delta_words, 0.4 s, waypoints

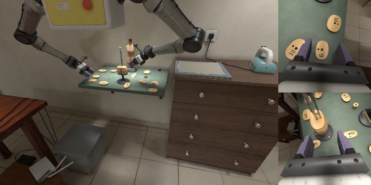R -60 356 1046, -76 57 32, 39 0 92, 62. L -427 449 1080, 80 59 -15, -18 0 -98, 63. Base. Camera 1340, -1 51 86, 100 3 0

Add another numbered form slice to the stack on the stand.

R right 0 tipaway 0 L right 5 down 50 near 1 tipaway 0 close 3 B500500500
